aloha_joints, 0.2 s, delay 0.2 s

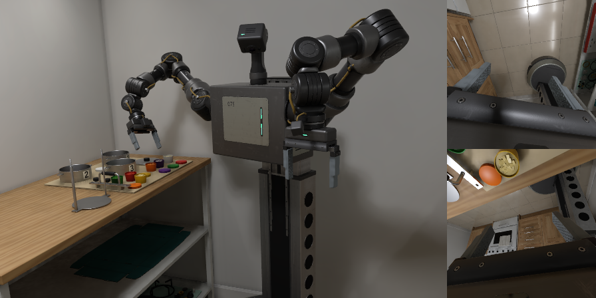R joints 38 125 -54 130 -45 44 21, 230 -463 1016, 8 56 -82, -99 -8 -15, 110. L joints -27 132 25 105 -70 33 130, 451 475 1083, 0 0 -100, 0 -100 0, 110. Torso joints 696. Base. Camera 1290 1008 1368, -70 -68 -21, -69 72 -4
[-0.463, 2.306, 0.435, 1.839, -1.229, 0.576, 2.273, 1.00, 0.670, 2.173, -0.936, 2.274, -0.786, 0.763, 0.367, 1.00, 0.696, 0.000, 0.000, 0.000]

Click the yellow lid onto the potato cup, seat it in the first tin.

[-0.464, 2.306, 0.435, 1.839, -1.229, 0.576, 2.273, 1.00, 0.362, 2.312, -0.861, 2.310, -0.668, 0.499, 0.851, 1.00, 0.696, 0.000, 0.000, 0.000]
